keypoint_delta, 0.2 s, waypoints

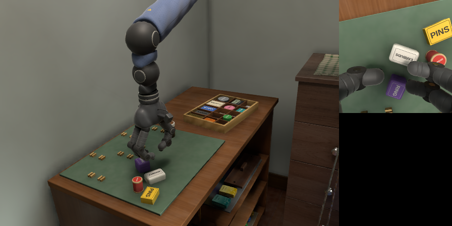R -78 500 829, 1 100 1, -72 1 -69, 31, tips 0 -28 159, 15 26 161, -15 26 161. Camera 597, -3 40 91, 100 7 0

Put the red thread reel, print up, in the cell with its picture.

R466504456497500500497499499t500500500i500500500m500500500
